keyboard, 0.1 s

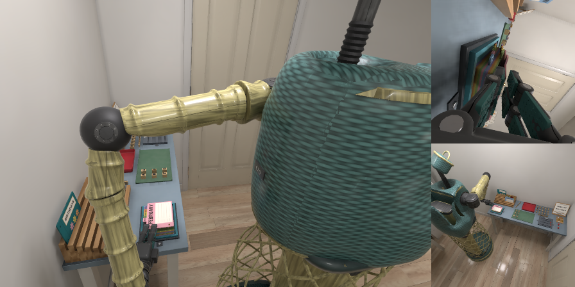R -193 735 577, -5 7 100, -2 -100 7, 8. Base. Camera 1596, 4 50 87, 100 -8 0

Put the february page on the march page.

> z9
